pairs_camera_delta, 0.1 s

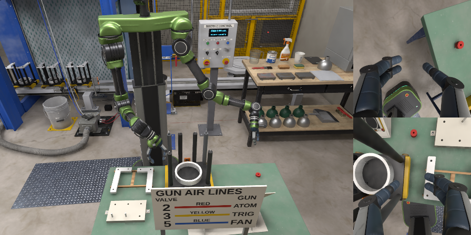R -112 253 1458, 16 96 24, -98 19 -11, 51, tips 0 -35 146, 12 34 146, -12 34 146. L 563 168 1721, 17 94 29, -42 34 -84, 43, tips 0 31 145, 12 -30 146, -12 -30 146. Base. Camera 1221, -2 -83 -56

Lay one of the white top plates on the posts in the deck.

R: position x=-34 y=+45 z=+41 rotation rx=+1.0 ry=+3.1 rz=+5.3 grip=+1 thumb thumb_x=+0 thumb_y=+0 thumb_z=+0 index index_x=+0 index_y=+0 index_z=+0 middle middle_x=+0 middle_y=+0 middle_z=+0 | L: position x=+0 y=+0 z=+0 grip=+1 thumb thumb_x=+0 thumb_y=+0 thumb_z=+0 index index_x=+0 index_y=+0 index_z=+0 middle middle_x=+0 middle_y=+0 middle_z=+0 | base forward=+0 left=+0 turn_left=+0.0
